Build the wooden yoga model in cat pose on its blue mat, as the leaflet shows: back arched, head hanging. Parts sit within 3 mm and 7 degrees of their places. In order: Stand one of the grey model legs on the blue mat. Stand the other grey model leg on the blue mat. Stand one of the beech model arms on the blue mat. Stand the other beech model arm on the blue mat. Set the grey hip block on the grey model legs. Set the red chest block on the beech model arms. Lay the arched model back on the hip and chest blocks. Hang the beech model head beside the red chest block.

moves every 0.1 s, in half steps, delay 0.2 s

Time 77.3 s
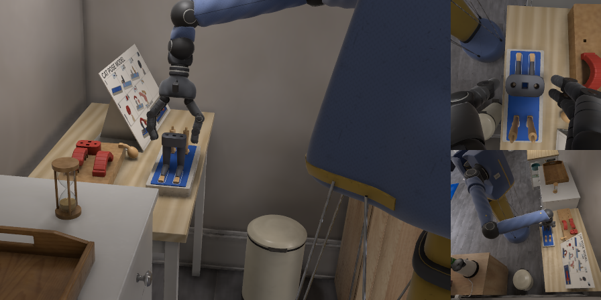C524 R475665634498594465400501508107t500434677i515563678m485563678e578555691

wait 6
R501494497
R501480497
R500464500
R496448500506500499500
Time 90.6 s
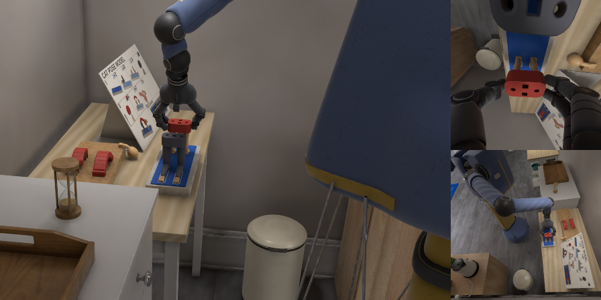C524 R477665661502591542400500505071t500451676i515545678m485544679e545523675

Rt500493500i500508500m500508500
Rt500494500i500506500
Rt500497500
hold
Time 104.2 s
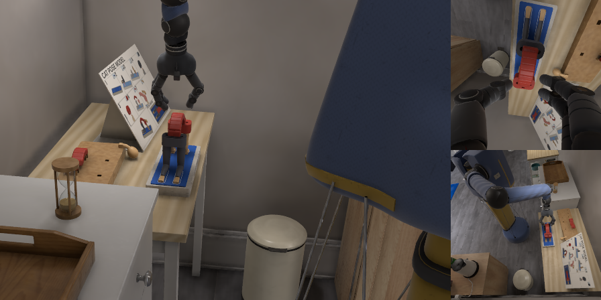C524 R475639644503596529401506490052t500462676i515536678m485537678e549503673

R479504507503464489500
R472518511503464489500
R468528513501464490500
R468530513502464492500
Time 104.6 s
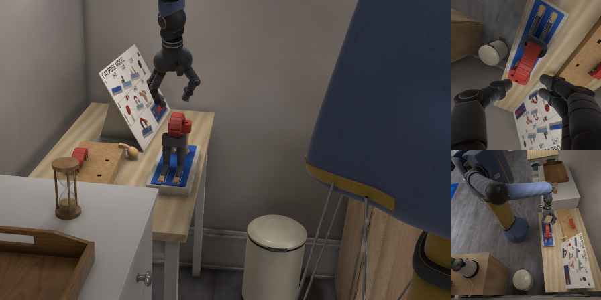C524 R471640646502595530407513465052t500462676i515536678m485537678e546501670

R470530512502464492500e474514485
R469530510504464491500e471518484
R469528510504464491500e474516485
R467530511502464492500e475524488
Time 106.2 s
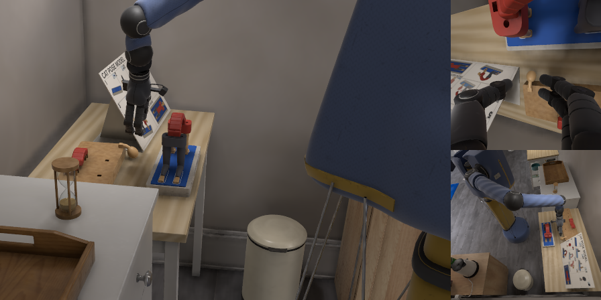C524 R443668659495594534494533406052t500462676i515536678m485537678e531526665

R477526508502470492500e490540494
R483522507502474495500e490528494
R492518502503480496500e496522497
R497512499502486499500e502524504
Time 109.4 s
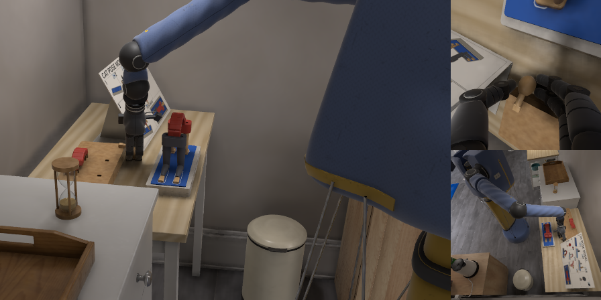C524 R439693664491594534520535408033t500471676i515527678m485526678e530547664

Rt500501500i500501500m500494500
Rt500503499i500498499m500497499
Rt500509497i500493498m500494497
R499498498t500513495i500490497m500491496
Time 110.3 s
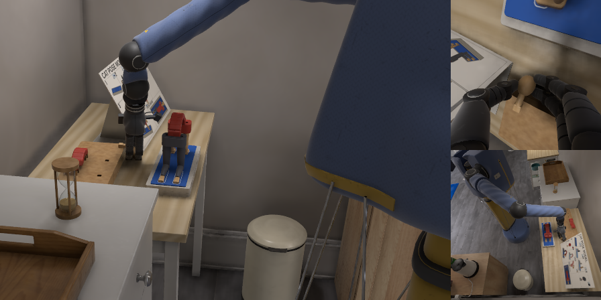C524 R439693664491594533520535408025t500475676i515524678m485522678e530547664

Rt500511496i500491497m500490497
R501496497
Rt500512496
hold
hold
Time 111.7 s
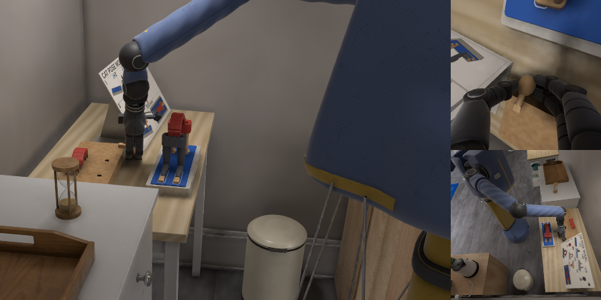C524 R439692664491594534520535408025t500476676i515524678m485522678e530547664

R501486497
R501486497e496494497
R501486497
R501484497
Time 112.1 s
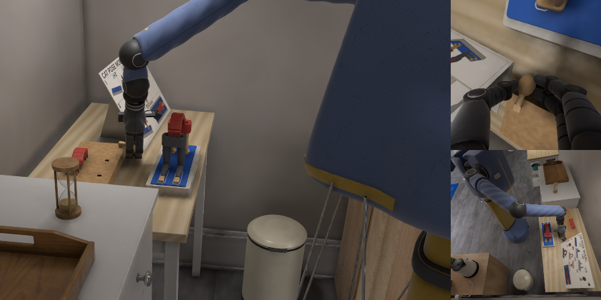C524 R439691664491594534520535408025t500476676i515524678m485522678e530546664

R503486496
hold
R501494497
hold
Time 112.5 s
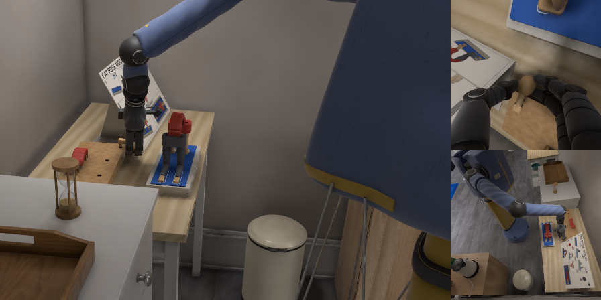C524 R439688664491594534520535408025t500476676i515524678m485522678e531544664

hold
R501498497
R501494497
R501480497500496500500
R501462497500490500500
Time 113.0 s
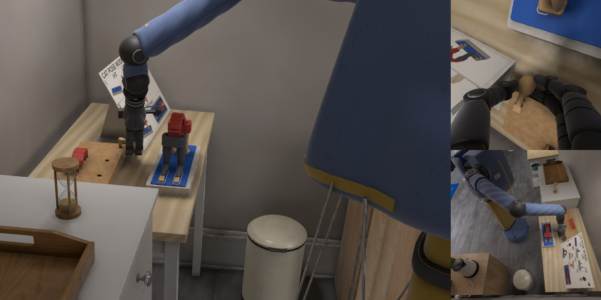C524 R439688664491594533520535408025t500476676i515524678m485522678e531544664

R501444497502480499500
R503434496502470499500
R504428498501466497500e523442517
R505426502501464497500
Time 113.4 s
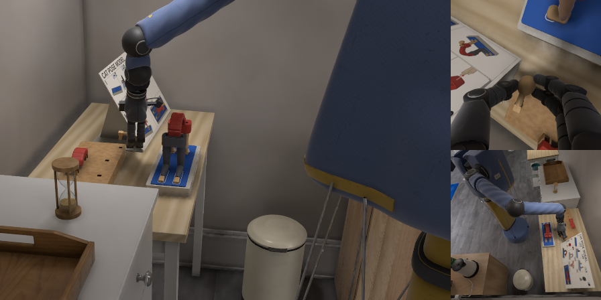C524 R439679664487594533532535412025t500476676i515524678m485522678e534536668

R509430500502462499500
R519438501502462499500e550468534
R531442506501462497500e568484545
R539448509501462497500e572484545
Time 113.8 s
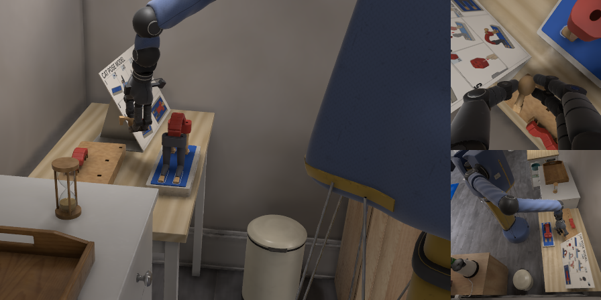C524 R442663664479593529558536426025t500476676i515523678m485522678e543524673

R550456512501462497500
R555460514502462499500
R561464512502462499500
R564466513501462497500e593494543
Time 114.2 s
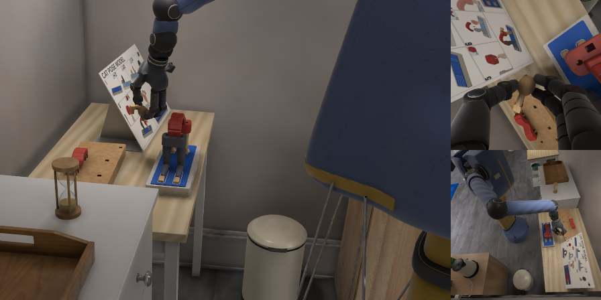C524 R452655667473593523576536446025t500476676i515523678m485522678e559518682

R565468515501462497500e602512545
R566468517501462497500
R564468518501462497500
R559470513501462497500
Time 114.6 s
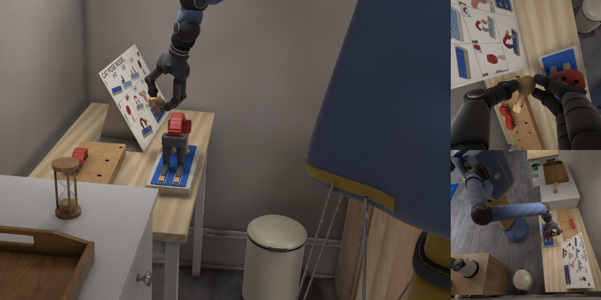C524 R464649670470594517588535466025t500476676i515523678m485522678e580516691

R553486510501462497500e583512523
R541502510502464499500e573536522
R527526508502464499500e547542516
R514540506501466497500e524536510
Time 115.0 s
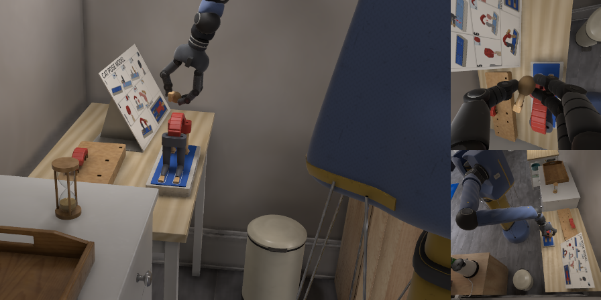C524 R475646673467594509594534492025t500476676i515523678m485522678e596517695

R507548501501470497500e503532505
R502544499502474499500e499524503
R503532496502480499500
R503520496500486500500
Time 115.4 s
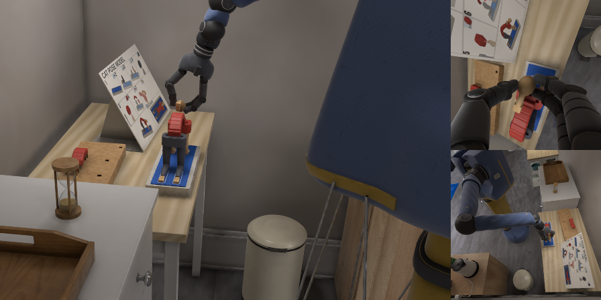C524 R477656674467594503594532513025t500476676i515523678m485522678e598523696

R501508497
R501502497
hold
hold
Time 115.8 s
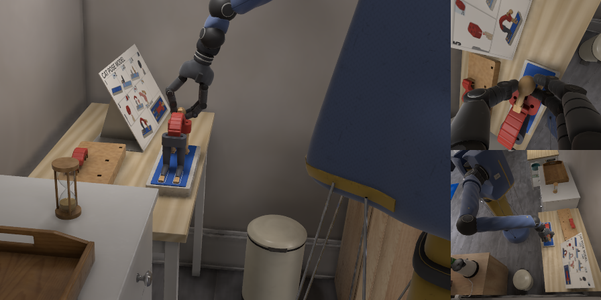C524 R477659674467594501593532519025t500476676i515523678m485522678e598525696

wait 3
R502498499
R503498501501502497500
R506500503500504496500
R506502503500506496500
R505504502
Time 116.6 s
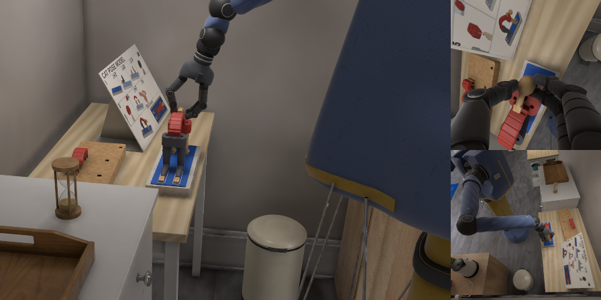C524 R478660674469595501594531518025t500476676i515523678m485522678e598524696

R502502499
R501502497
R501502497
R501502497
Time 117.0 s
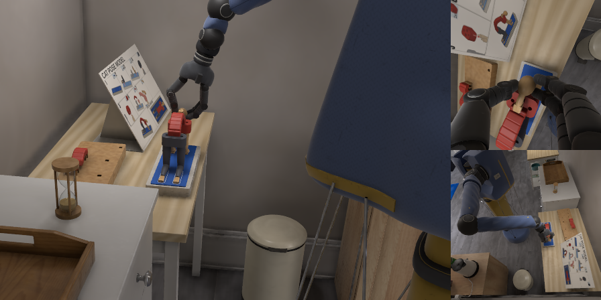C524 R478661675470595501594530516025t500476676i515523678m485522678e597525696

R501502497
R501504497
R501506497
R501508497
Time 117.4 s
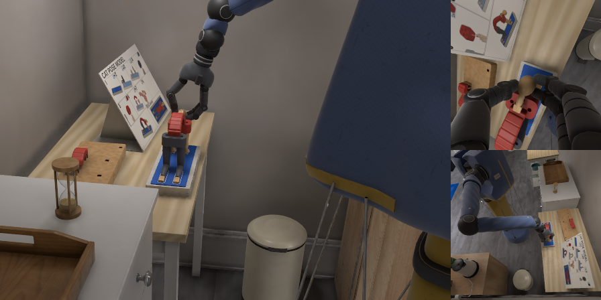C524 R478662675470595501594530516025t500476676i515523678m485522678e597526696

R500508496
R500508496
R501508497
R501506497
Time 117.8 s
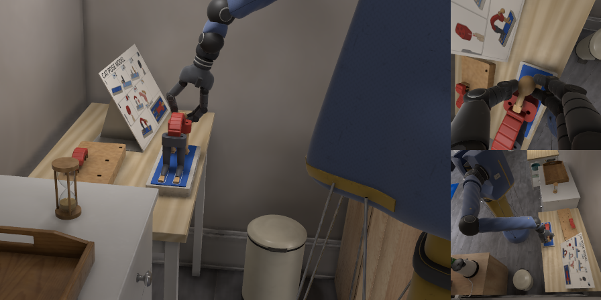C524 R478664675470595501594530516025t500476676i515523678m485522678e596527696

R501502497
hold
hold
Rt500511496i500491497m500490497
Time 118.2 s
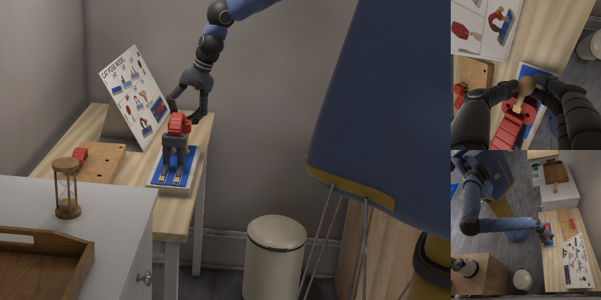C524 R478666675470595501594530516025t500476676i515523678m485522678e596528696

Rt500505499i500496499m500496499
Rt500499500i500501500m500501500
Rt500498500i500502500m500502500
Rt500497500i500503500m500503500
Rt500497500i500504500m500504500
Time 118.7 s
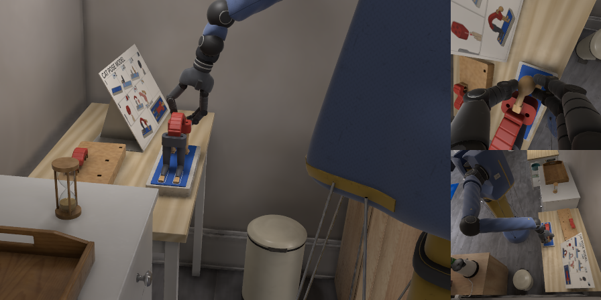C524 R478666675470595501594530516027t500474677i515524678m485523678e596528696

Rt500490500i500510500m500512500
Rt500482500i500518500m500519500
Rt500479500i500522500m500522500
Ri500516500
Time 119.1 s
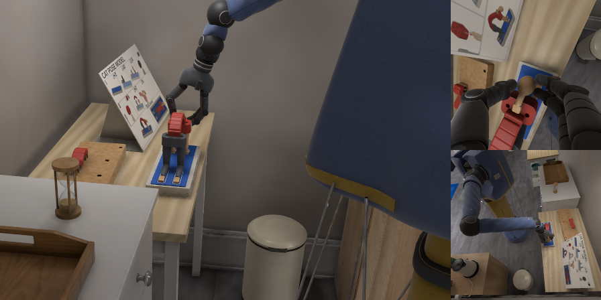C524 R478666675470595501594530516042t500467677i515531678m485531678e596528696

Rt500492500
hold
hold
hold
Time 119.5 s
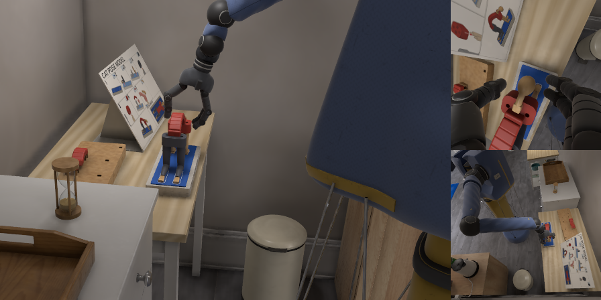C524 R478666675470595501594530516079t500449677i515550678m485550678e596528696

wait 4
R501494497
R501482497
R500466496
R498448496
R501436497e511466499
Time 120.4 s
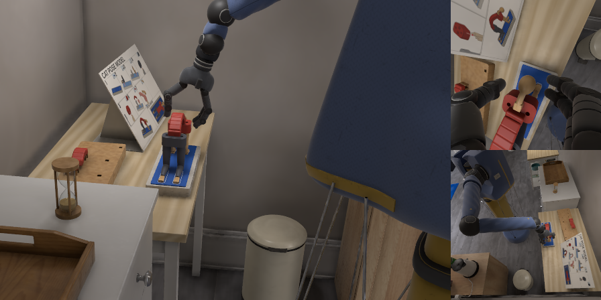C524 R478663675469595501594530516079t500449677i515550678m485550678e597526696

R503418496
R505402493499500498500
R514404488
R521408480e530458497
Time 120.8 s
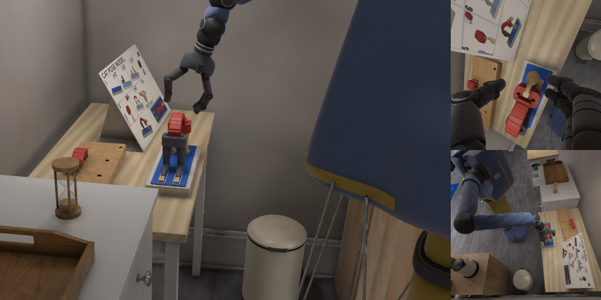C524 R479644674470595501594530516079t500449677i515550678m485550678e601518696

R523428479e526466497
R517446482e520476499
R509472488
hold
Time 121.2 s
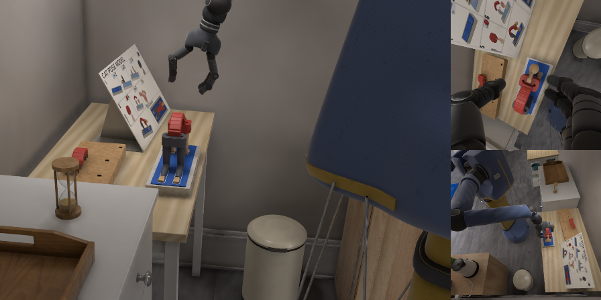C524 R483632671470595501594530516079t500449677i515550678m485550678e607510696

hold
hold
hold
hold
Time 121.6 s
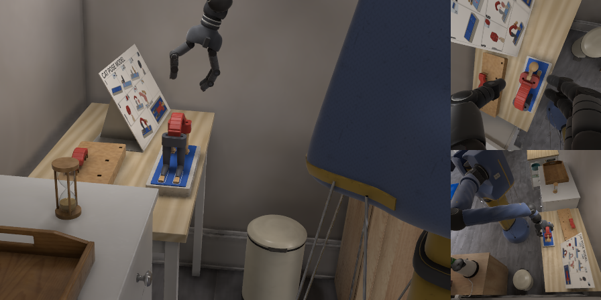C524 R483631671470595501594529516079t500449677i515550678m485550678e607510695

hold
hold
hold
hold
hold
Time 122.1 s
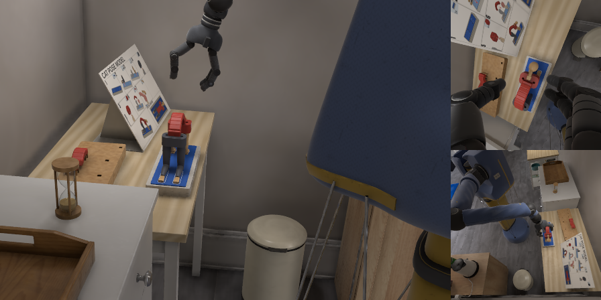C524 R483631671470595501594529516079t500449677i515550678m485550678e607510695

hold
hold
hold
hold
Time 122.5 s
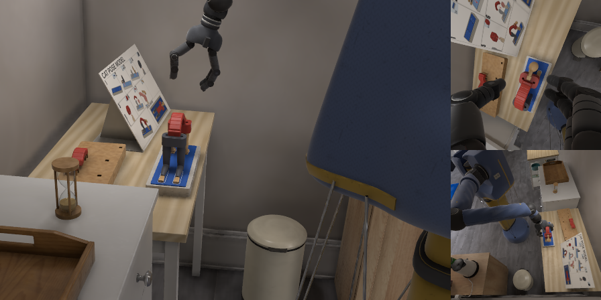C524 R483631671470595501594529516079t500449677i515550678m485550678e607510695

done
